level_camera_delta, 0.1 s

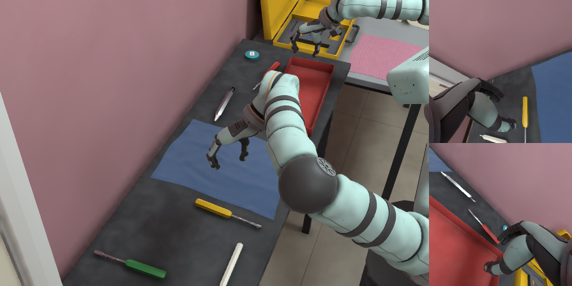R 280 869 1368, 1 100 -1, -88 1 48, 47, tips 13 10 105, 18 70 106, 4 70 105. L 41 821 851, 1 100 0, 96 -1 28, 48, tips 13 -9 105, 18 -70 106, 4 -69 105. Base. Camera 978, 1 67 74, 100 -1 0

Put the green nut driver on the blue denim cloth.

R452527518501503501489t500510499i500494499m500497499 L458522461499477501489t500490499i500506499m500503499 B500500500
